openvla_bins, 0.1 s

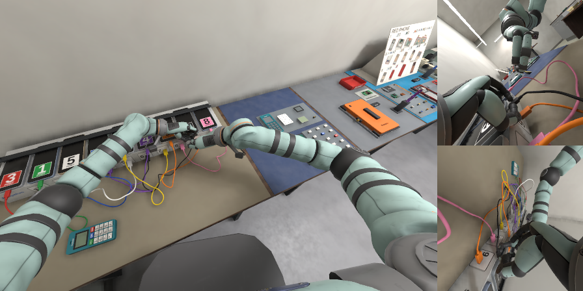R -74 -17 591, -33 -13 93, -92 28 -29, 18, tips 14 18 90, 14 60 92, 5 37 63. L -105 -33 641, 48 42 77, -83 51 23, 3, tips 16 -27 90, 16 -47 91, 5 -37 54. Base. Head -9 46. Camera 1331, 2 -58 -82

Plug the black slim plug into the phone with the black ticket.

126 127 129 128 128 128 56 128 128 128 128 128 128 128 128 128 128 128 128 128 126 126 0 128 128 128 128 128 128 128 128 127 128 128 128 128 128
